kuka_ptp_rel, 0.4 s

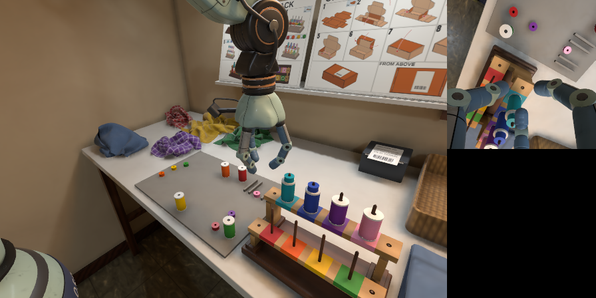R joints 23 22 101 3 50 -25, 441 -196 983, 0 -2 -100, 100 -1 0, 36, tips 0 -26 146, 22 13 146, -23 13 146. Torso joints 274. Base. Camera 108 -431 1228, 62 64 -46, 69 -72 -8

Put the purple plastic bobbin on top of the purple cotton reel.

PTP_REL {A1 -5.98, A2 3.28, A3 8.08, A4 -0.12, A5 -11.75, A6 5.04}
